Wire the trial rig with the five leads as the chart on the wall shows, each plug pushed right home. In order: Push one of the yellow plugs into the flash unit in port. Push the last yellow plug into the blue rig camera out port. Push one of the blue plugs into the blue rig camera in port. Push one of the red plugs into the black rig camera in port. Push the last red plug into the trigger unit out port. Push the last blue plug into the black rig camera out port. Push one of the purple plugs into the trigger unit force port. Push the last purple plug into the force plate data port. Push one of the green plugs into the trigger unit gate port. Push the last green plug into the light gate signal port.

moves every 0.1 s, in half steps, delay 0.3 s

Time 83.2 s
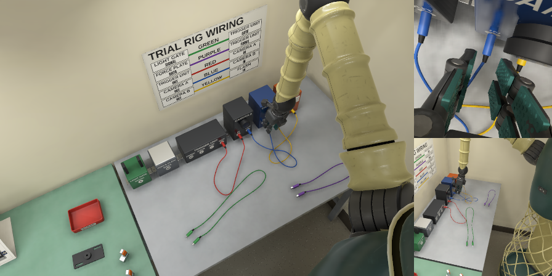C556 R551797460489597520588500547028e564622427

hold
hold
hold
hold
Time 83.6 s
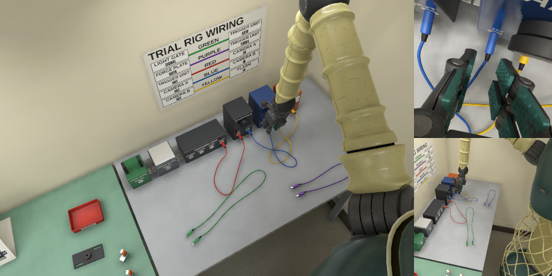C556 R551797459489597520588500547028e565622428

R497510505500500500491
R493520511
R493524511
R496522508
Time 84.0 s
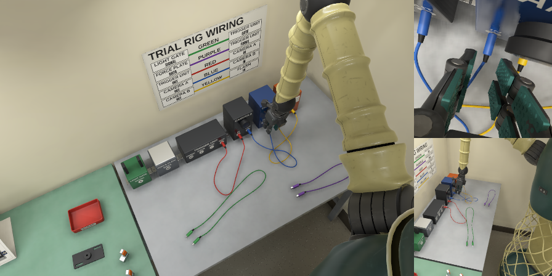C556 R551798460489597520588501547028e565624428

R497518505
R500516503
R500510503
hold
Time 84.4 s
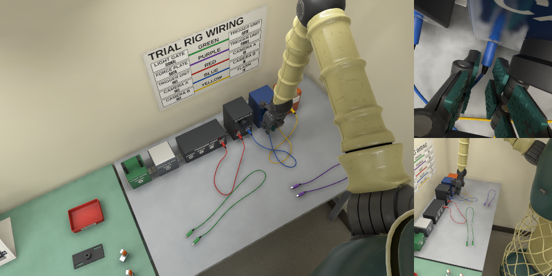C556 R550804462489597520588500547019e564629430

hold
R500498497500500500481
hold
hold
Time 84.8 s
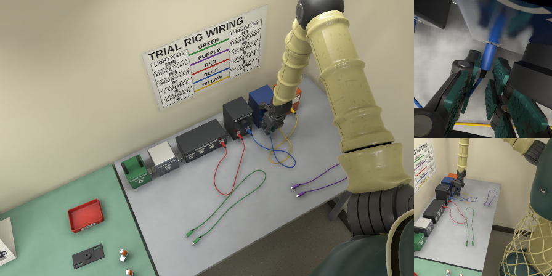C556 R550805463489597520588501547019e564631431

hold
hold
hold
hold
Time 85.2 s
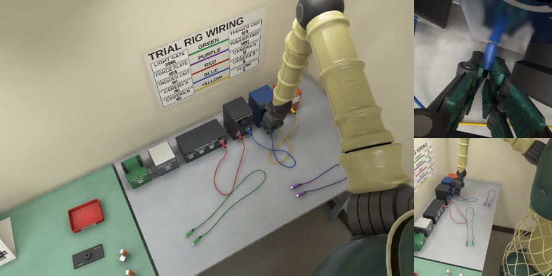C556 R550805463489597520588500547011e564631431

hold
R500498500
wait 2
R498496504499502498500
R497496505
R495496509499500498500
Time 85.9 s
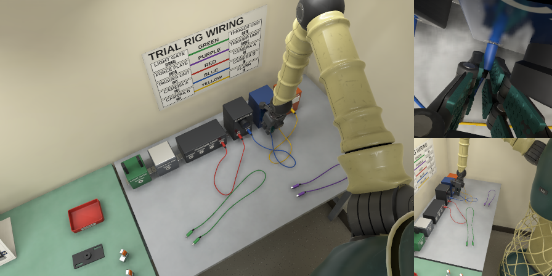C556 R550805463489597519588501547011e565631431

R493496511499500498500
R493498511
hold
hold
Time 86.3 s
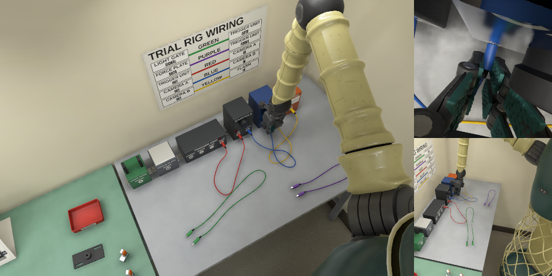C556 R549805463491598517588500547011e564631431

R498498504
R502498496
hold
hold
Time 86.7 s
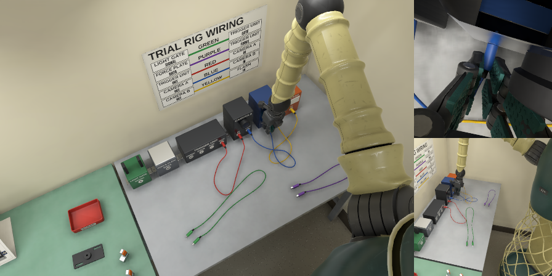C556 R549805463491598516588500547011e564631431

R499498498
R497498502
R493498508
R493498511
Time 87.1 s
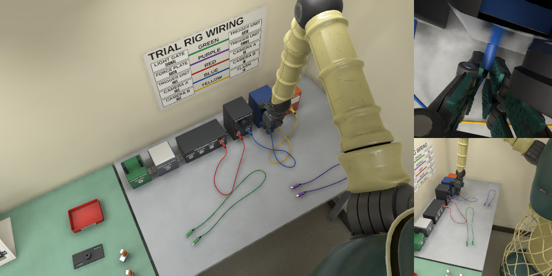C556 R549805463491598517588500547011e563630430

hold
hold
R498498504
R500498497
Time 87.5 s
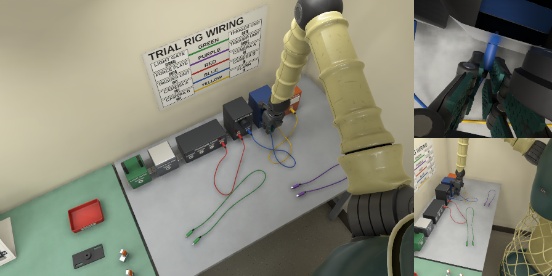C556 R549805463491598516589500547011e563631431

R502498496
hold
hold
hold
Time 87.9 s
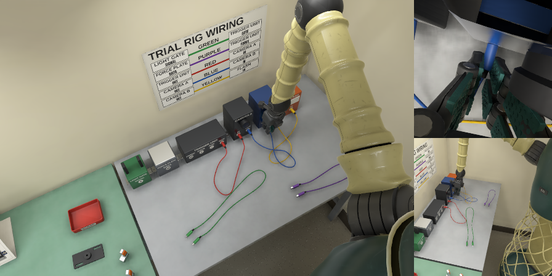C556 R549805463491598517589500546011e563630430

R502498496500500500514
R502498496500500500510
hold
hold
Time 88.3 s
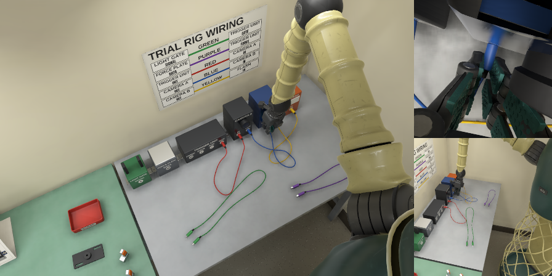C556 R549805463491598517588500547011e563630430

R499496496500500500508
R508480484500496500500
R516462469500490500500
R519458454500480500500
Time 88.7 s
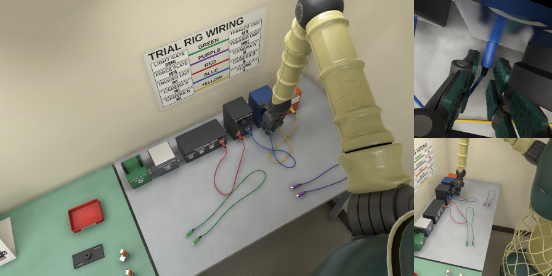C556 R550805462491598517588500547021e564630430

R523464443500470500500
R524476440500466500500
R523488443500464500500
R523494446499464498500
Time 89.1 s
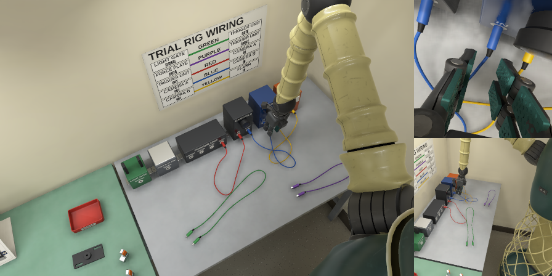C556 R553798457489598516584500554029e567623428

R524498450499466498500
R523500451499466498500
R523500448500466500500
R522498447500466500500
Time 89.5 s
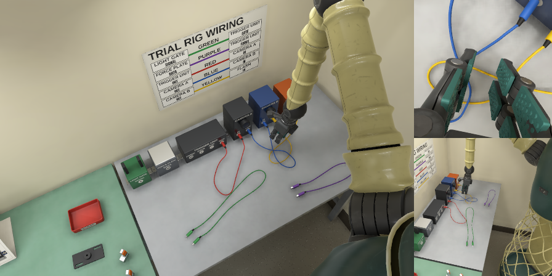C556 R558795444486598513567500575029e573619427

R523498446500464500500
R523498446499464498500
R522500447499466498500
R523500448500466500500
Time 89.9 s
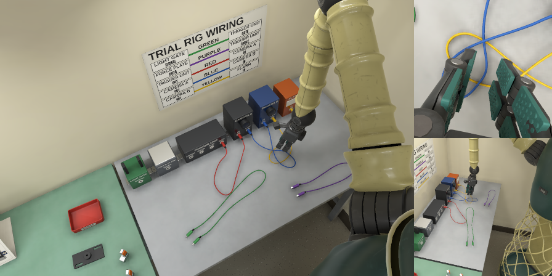C556 R564795431483598508542500591029e575618427

R523500448500466500500
R523498448499466498500
R523498446499466498500
R522500447500466500500
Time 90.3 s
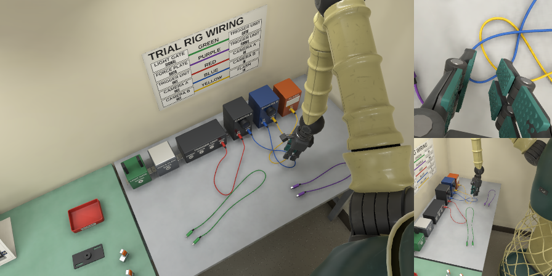C556 R569795420482598503515499599029e571619427

R524500447500464500500
R523504451500464500500
R518508452499466498500
R513516462499470498500
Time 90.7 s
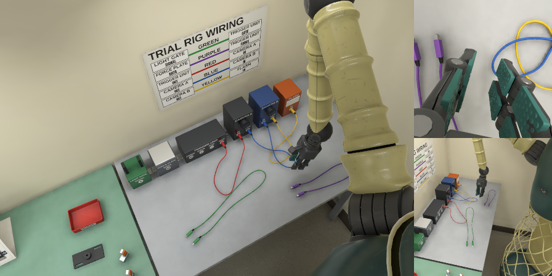C556 R574795408482598499489499599029e563622427

R509524470500472500500
R505528481500478500500
R500526490499486498500
R498514497500494500500
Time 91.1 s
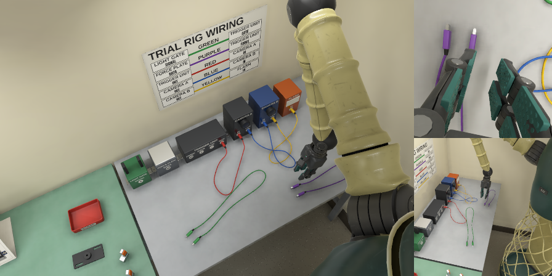C556 R578798399484598494464500593029e554630428

R499502498500498500500
hold
hold
R500500500
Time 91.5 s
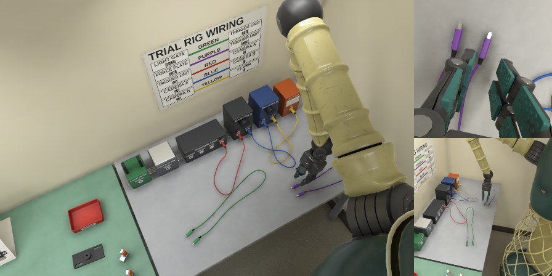C556 R578803397484598492456500590029e552634429

Re524496504
Re550488508
Re559486509
Re557492508
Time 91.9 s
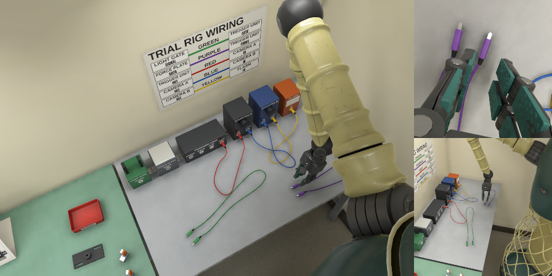C556 R578802397485598492455500589029e554634429

Re553492506
Re545494505
hold
hold
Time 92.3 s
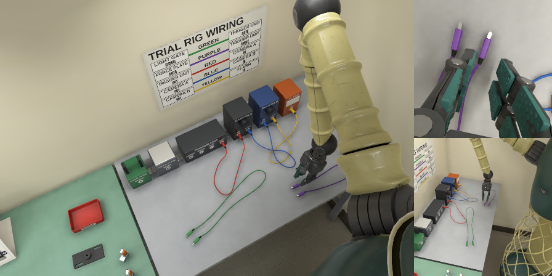C556 R578802397484598492455500590029e566631431

hold
R499500498500502500491
R502514493500508500500
R503528488500516500491
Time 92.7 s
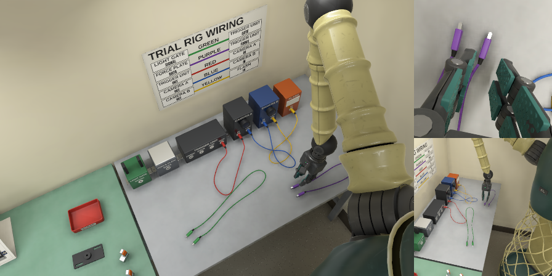C556 R578803397484598492455500589029e569631431

R498532488500514500500e504542512
R497532492e506538511
R496524495500502500500
R498514497
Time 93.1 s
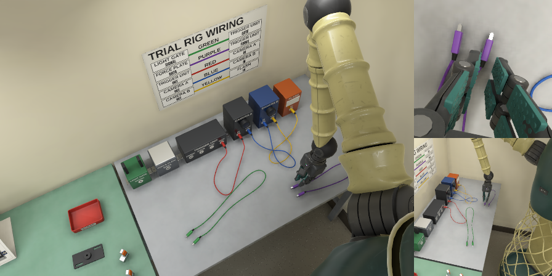C556 R578807396484598493463500593017e570637433

hold
R499504498
hold
hold
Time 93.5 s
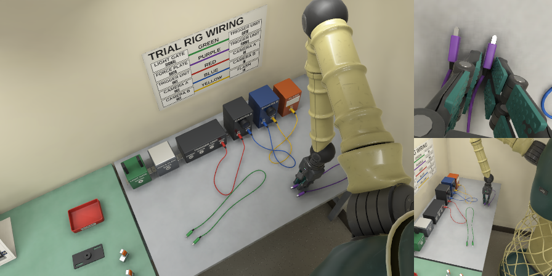C556 R578811395484599494464500593017e570641434

R499502498
R499500498501500502492
R499500498501500502492
R499500498498500501486
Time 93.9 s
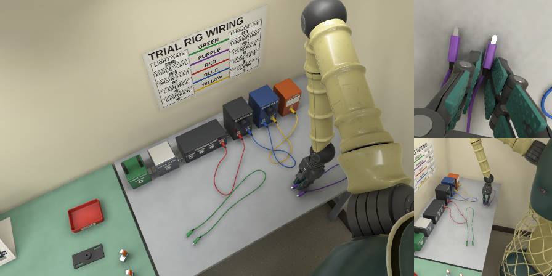C556 R578811395484599494464500593017e569641434

hold
R500498497500500500500
hold
R499494498
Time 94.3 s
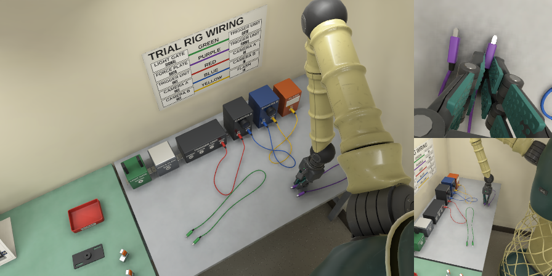C556 R578811395483598494464500593009e570641435

R497470500502502499500
R490444500506504498500
R467432501513512494500
R443436502521518491500
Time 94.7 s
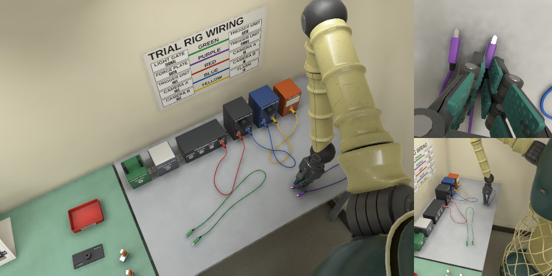C556 R577810395484598494464500593008e570640434

R428454503527522489500
R423476503528524490500e345496437
R423490503528524490500e350510430
R424496507527522489500e347514415
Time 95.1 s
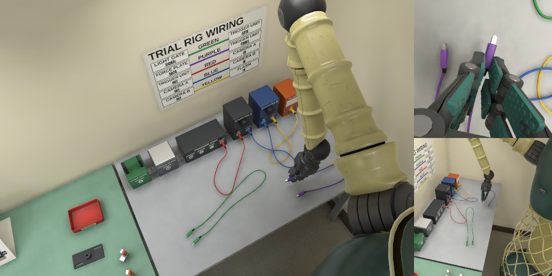C556 R567796396490599510477488596008e542627423

R422500508527522489500e358514406
R419500508528524490500e386510412
R421498504528524490500e411506420
R423496503527522492500e422504422
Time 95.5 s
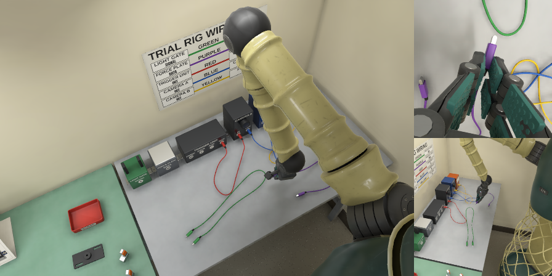C556 R549794398502595532492469595008e509629405

R424498504527522492500e429506424
R425498506525522490500e426506413
R433500505523520490500e422512399
R443498502519518492500e430514400
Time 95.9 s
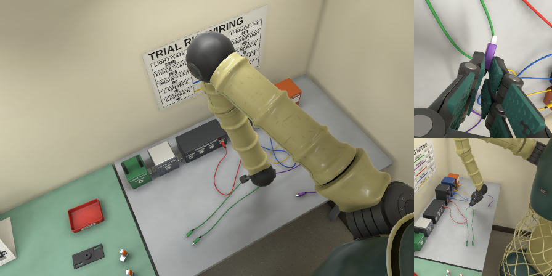C556 R532794399515586549505450586008e491630388

R457496501516514495500e449512420
R471498502510510497500e469508448
R487502503504504499500
R496500501
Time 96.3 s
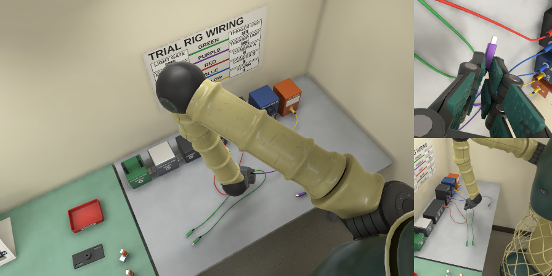C556 R519793400527576558513437576008e476632367

hold
hold
hold
hold
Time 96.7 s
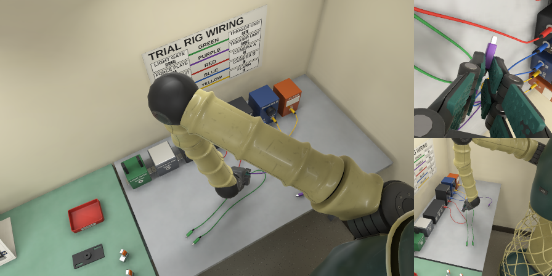C556 R517794400529575559514435575008e474633364

hold
hold
hold
R488500502506504498500
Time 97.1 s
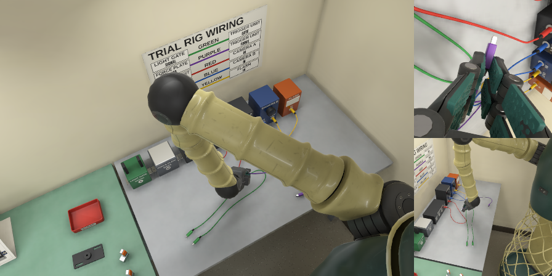C556 R517794400529575559514435575008e474633364

R476500502509508495500
R463498502513512494500
R448496503518514493500
R437498504522518493500
R427500505525522490500
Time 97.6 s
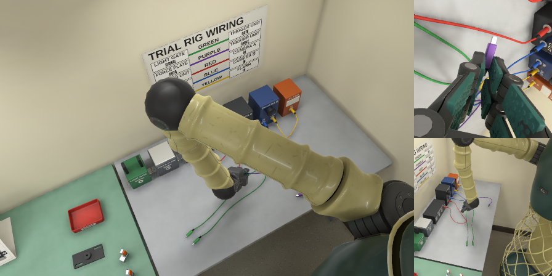C556 R513794400533572562516432571008e470635357

R421500504527524489500
R420498505528524490500
R423498506528522490500
R423500506528522490500
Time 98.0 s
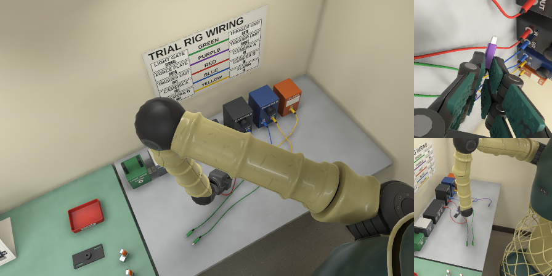C556 R499793401547558567521419556008e466642351

R425506509528522490500
R430516512528522490500e484586487
R441530519525520490500e487604490
R452540523524518491500
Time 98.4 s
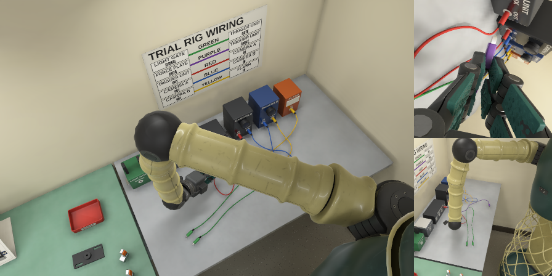C556 R481793403563540567522408534008e463655350

R472540522518512493500
R488534520512506496500
R497518512
hold
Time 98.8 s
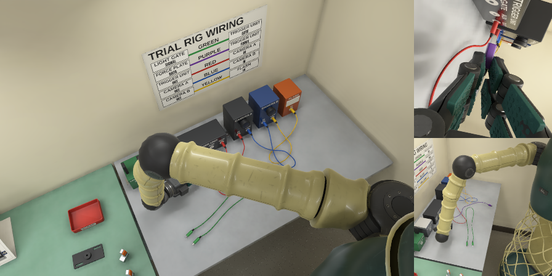C556 R469800406576523561519403513008e462676350

hold
R500500500
R498502501
R492504509503502495500
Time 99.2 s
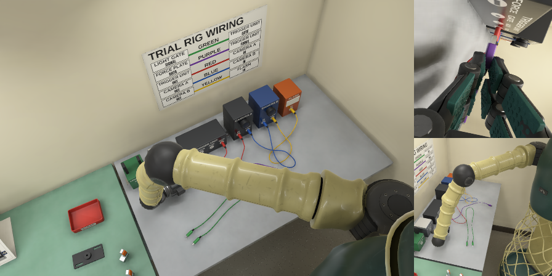C556 R468804408577520561518402510008e462681350

R485506517507502489500
R482508519507500489500
R484508518505498491500
R490504516504498492500
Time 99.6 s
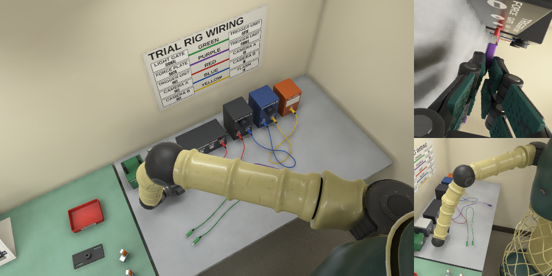C556 R467804410578517560516402508008e463686351

R497502512
R499500508500500500500
R499500506
R499500506
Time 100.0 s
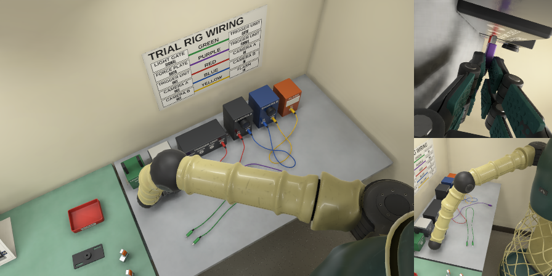C556 R464806414579510561509401505008e464692351

R499500506
R497500505503500498500
R497500505505500493500
hold
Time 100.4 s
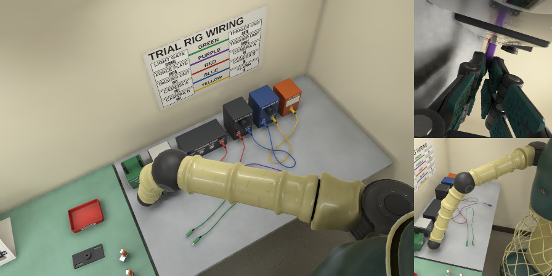C556 R463806415579510561509401505008e464693352

hold
hold
R496498508
R493500513e502506499
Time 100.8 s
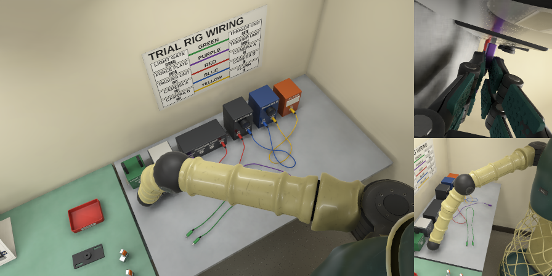C556 R463806416579507560506400503008e465696352

R492500516e502508499
R492500519e501506502
R494500518
hold
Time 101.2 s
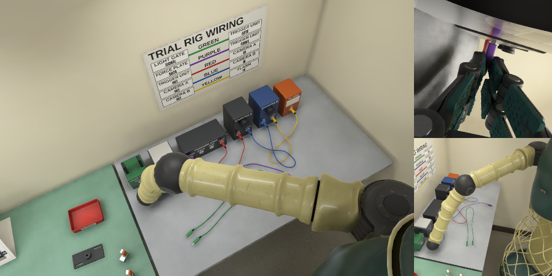C556 R463806416580507560506400503008e465697352

hold
R499500506
R503500500
R503500498
hold
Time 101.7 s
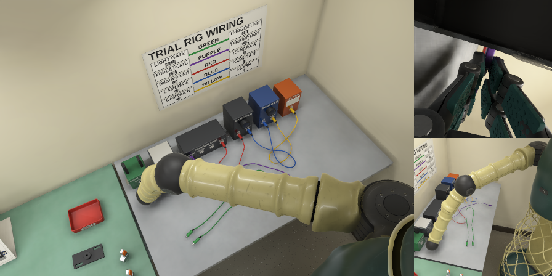C556 R462806417580507560506400503008e465697352

hold
R503500498500500500515
R503500498500502500509
hold
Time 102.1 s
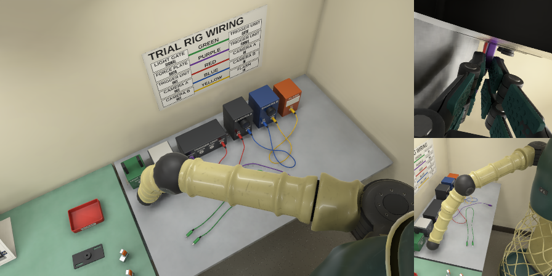C556 R462806417579507561506400503008e465696351

hold
R493494491497498505500
R482488474492498512500
R488472466486492511512
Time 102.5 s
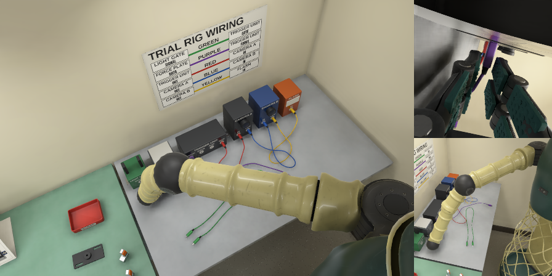C556 R463806417579507561506400503017e465696351

R511454468480482503500
R531450475476476496500
R542462482478474492500e488410476
R546476487478474489500e493432472
